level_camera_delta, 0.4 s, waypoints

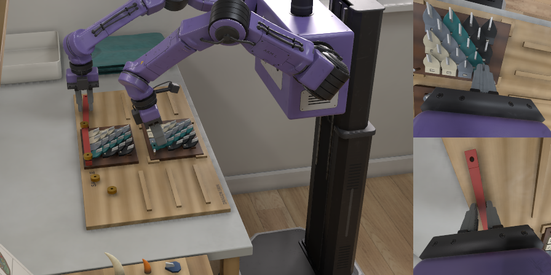R -377 1006 1896, 0 100 0, 99 0 15, 22. L -130 991 1667, 28 96 6, 20 0 -98, 3. Base. Camera 1044, 0 51 86, 100 0 0

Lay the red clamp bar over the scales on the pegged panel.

R500506500500499500500 L500508499500499500498 B500500500
